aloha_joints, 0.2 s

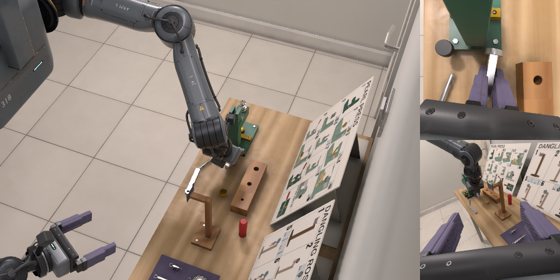R joints -45 73 22 127 -15 26 -124, 410 -244 1057, 49 85 -21, 86 -50 0, 94. L joints 87 9 -127 66 -77 -8 50, 558 238 838, 10 49 -87, 98 -19 0, 13. Torso joints 445. Base. Camera 886 -755 2114, -25 61 -75, 93 37 0
[1.512, 0.154, -2.222, 1.152, -1.336, -0.138, 0.877, 0.14, -0.788, 1.274, 0.383, 2.212, -0.267, 0.447, -2.172, 1.00, 0.445, 0.000, 0.000, 0.000]

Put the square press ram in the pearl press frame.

[1.559, 0.203, -2.214, 1.276, -1.317, -0.175, 0.833, 0.01, -0.789, 1.273, 0.384, 2.213, -0.268, 0.447, -2.172, 1.00, 0.445, 0.000, 0.000, 0.000]
